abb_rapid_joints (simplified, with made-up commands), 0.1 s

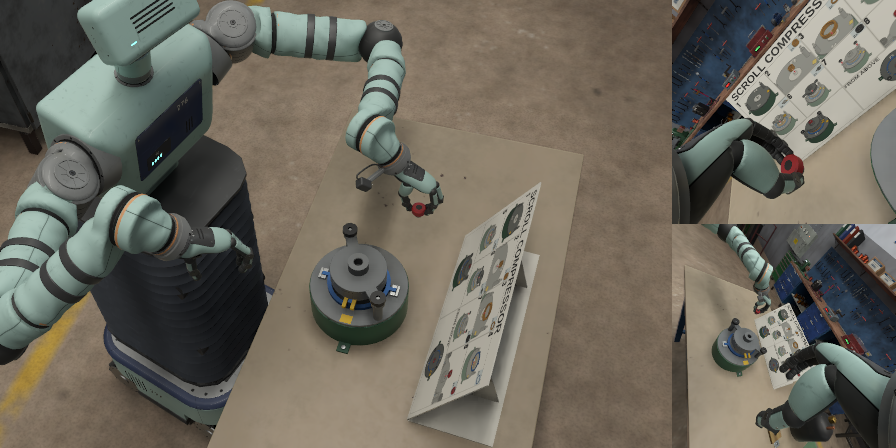R joints 71 83 -15 114 142 -106 39, 435 -242 381, 0 0 -100, 64 77 0, 55, tips 12 5 105, 18 72 105, 3 73 106. L joints 74 55 -55 111 84 -117 124, 560 177 156, 0 1 -100, -94 -35 -1, 21, tips 13 -21 104, 18 -55 105, 4 -55 105. Torso joints 191. Base. Camera 980 -699 1367, -35 50 -79, 84 54 -4
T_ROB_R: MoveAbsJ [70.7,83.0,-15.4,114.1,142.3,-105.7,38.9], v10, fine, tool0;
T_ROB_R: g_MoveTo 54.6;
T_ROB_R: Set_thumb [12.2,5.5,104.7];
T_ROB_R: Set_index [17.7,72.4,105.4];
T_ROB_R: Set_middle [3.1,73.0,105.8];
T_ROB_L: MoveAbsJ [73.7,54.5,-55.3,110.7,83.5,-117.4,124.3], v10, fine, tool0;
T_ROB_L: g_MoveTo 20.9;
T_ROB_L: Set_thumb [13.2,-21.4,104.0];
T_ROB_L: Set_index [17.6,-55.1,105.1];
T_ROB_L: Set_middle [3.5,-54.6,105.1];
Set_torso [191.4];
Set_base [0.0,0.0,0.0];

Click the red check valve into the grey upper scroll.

T_ROB_R: MoveAbsJ [70.6,83.0,-15.3,114.1,142.3,-105.7,38.8], v10, fine, tool0;
T_ROB_R: g_MoveTo 55.1;
T_ROB_R: Set_thumb [12.3,5.6,104.8];
T_ROB_R: Set_index [17.7,73.0,105.4];
T_ROB_R: Set_middle [3.2,73.4,105.8];
T_ROB_L: MoveAbsJ [79.6,48.6,-58.9,110.1,89.3,-124.4,133.8], v300, fine, tool0;
T_ROB_L: g_MoveTo 5.9;
T_ROB_L: Set_thumb [13.2,-34.4,100.0];
T_ROB_L: Set_index [17.0,-45.8,102.2];
T_ROB_L: Set_middle [3.9,-50.7,103.2];
Set_base [0.1,0.1,0.0];
